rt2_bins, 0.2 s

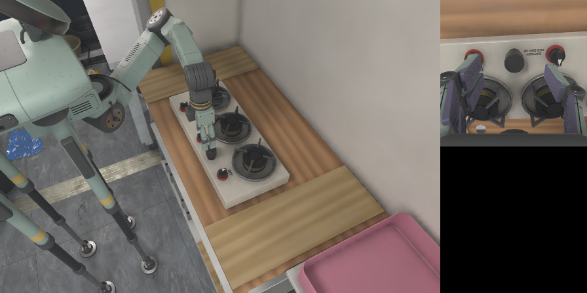R 462 -250 997, 0 0 -100, 22 97 0, 77. Base. Camera 145 -810 1763, 34 51 -79, 82 -57 -1

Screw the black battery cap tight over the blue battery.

0 115 130 153 128 128 128 42 128 128 128
